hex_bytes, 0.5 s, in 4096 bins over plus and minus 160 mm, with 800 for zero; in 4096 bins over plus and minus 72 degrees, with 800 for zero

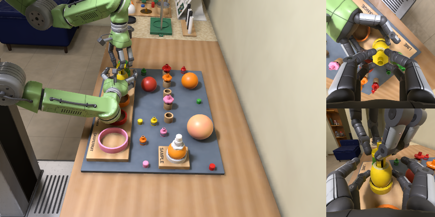R -132 652 955, 6 11 99, 100 0 -6, 94, tips 19 -55 147, 18 55 147, -18 34 150, -18 -32 150. L -131 605 959, 0 100 -1, -62 1 79, 16, tips 19 15 146, 18 -17 146, -18 -18 146, -18 17 146. Base. Camera 1604, 4 65 76, 100 -6 0

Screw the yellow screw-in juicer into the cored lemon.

80080080080080080042F8008008008008008008008008008008008007FE7FB82E80380AE2FFCA8008008008007FA80D8007F480180680580C800800800
